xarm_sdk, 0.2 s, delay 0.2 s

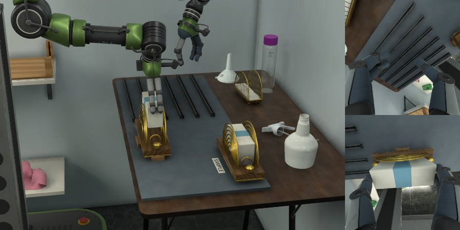R 398 -176 165, 3 0 -100, 2 -100 0, 126, tips 0 -75 146, 12 74 147, -12 74 146. L 565 111 189, 0 0 -100, -78 -63 0, 55, tips 0 37 145, 12 -35 146, -12 -35 146. Base. Camera 180 -1815 888, 15 89 -43, 99 -17 1
right.set_servo_cartesian([397.6, -175.7, 164.8, -179.9, -1.7, 0.9])
right.set_gripper_position(850)
right.move_thumb(0.0, -74.7, 146.0)
right.move_index(11.5, 74.5, 146.6)
right.move_middle(-11.5, 73.8, 146.4)
left.set_servo_cartesian([565.2, 110.6, 188.7, 179.9, 0.0, -50.8])
left.set_gripper_position(368)
left.move_thumb(0.0, 36.5, 145.3)
left.move_index(11.5, -35.3, 146.5)
left.move_middle(-11.5, -35.1, 146.3)
base.move(0.0, 0.0, 0.0)

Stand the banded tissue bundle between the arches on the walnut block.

right.set_servo_cartesian([395.6, -175.5, 130.8, -179.9, -1.8, 0.9])
right.set_gripper_position(787)
right.move_thumb(0.0, -71.3, 147.3)
right.move_index(11.5, 72.3, 147.5)
right.move_middle(-11.5, 70.4, 148.4)
left.set_servo_cartesian([565.3, 110.5, 188.7, 179.9, 0.0, -50.8])
left.set_gripper_position(371)
left.move_thumb(0.0, 36.3, 145.1)
left.move_index(11.5, -35.0, 146.4)
left.move_middle(-11.5, -35.0, 146.2)
base.move(0.0, 0.1, 0.0)
